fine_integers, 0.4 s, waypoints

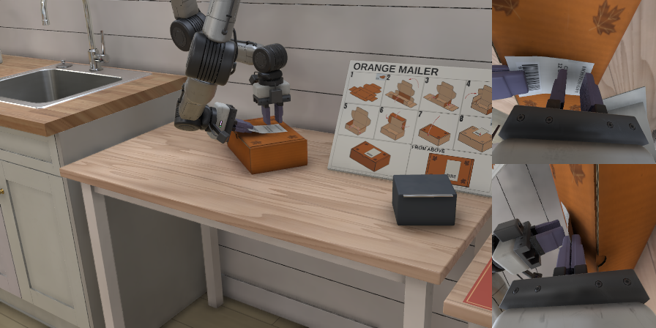R 105 -37 874, 91 -24 -34, -33 9 -94, 0. L 187 -46 885, 0 0 -100, 96 -27 0, 24. Base. Camera -723 -1419 1395, 47 80 -36, 85 -53 -6
10545,-3668,87410,-12923,16863,-11800,26,18724,-4551,88467,-24986,-19010,-26,2398,0,0,0

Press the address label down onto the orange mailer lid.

10545,-3668,87410,-12943,16888,-11773,1252,18512,-4891,86467,-24976,-19079,-35,2398,11,-46,0
